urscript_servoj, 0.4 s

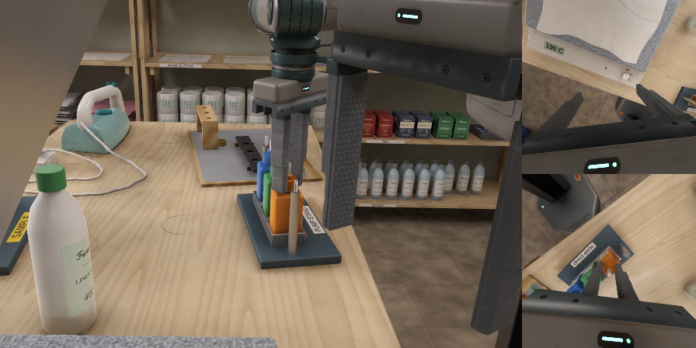R joints 88 -2 -87 95 -92 93 -42, 492 150 979, 0 -1 -100, 65 76 0, 29. L joints 110 86 -90 103 96 -109 49, 443 599 1110, 0 0 -100, 50 -86 0, 128. Torso joints 718. Base. Camera 545 895 1278, -1 -93 -36, -100 0 3
servoj([1.5407, -0.0409, -1.5198, 1.6553, -1.6000, 1.6281, -0.7386]) # right
rq_move(198) # right
servoj([1.9249, 1.5002, -1.5655, 1.8043, 1.6783, -1.9102, 0.8495]) # left
rq_move(0) # left
set_torso([0.718])
set_base([0.000, 0.000, 0.0000])

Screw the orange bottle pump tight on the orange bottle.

servoj([1.5233, -0.0407, -1.4971, 1.6565, -1.6153, 1.6496, 0.2381]) # right
rq_move(214) # right
servoj([1.9268, 1.4992, -1.5640, 1.8029, 1.6793, -1.9135, 0.8495]) # left
set_torso([0.717])
set_base([0.000, 0.000, 0.0003])
